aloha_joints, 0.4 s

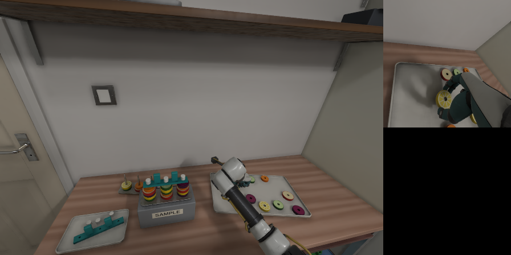R joints 16 39 97 3 -97 71, 445 -531 35, 0 1 -100, 28 -96 -1, 41, tips 15 18 125, 24 73 126, 6 74 125, -10 40 65, -21 40 59. Torso joints 292. Base. Camera 110 -53 622, 76 -48 -44, -52 -86 4
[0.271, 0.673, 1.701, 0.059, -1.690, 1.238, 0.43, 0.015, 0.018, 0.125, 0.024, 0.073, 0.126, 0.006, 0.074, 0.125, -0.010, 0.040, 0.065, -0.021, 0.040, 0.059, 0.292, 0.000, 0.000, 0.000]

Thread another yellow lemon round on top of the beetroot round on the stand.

[0.520, 0.515, 1.706, -0.099, -1.872, 1.035, 0.25, 0.016, 0.029, 0.122, 0.023, 0.067, 0.125, 0.006, 0.067, 0.123, -0.010, 0.040, 0.061, -0.021, 0.040, 0.055, 0.292, 0.000, 0.000, 0.000]
